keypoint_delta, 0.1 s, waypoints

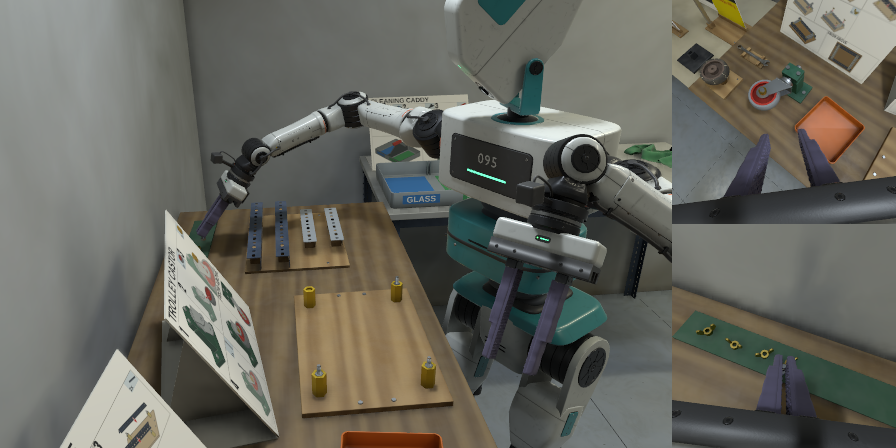R -369 657 1443, -59 79 -18, -31 -1 95, 6. L 213 458 611, -32 87 -39, -77 0 64, 43. Base. Camera 728, -1 41 91, 100 2 0

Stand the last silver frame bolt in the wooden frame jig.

R549493465529501463520502446 L501500500498500501497500499 B500500500
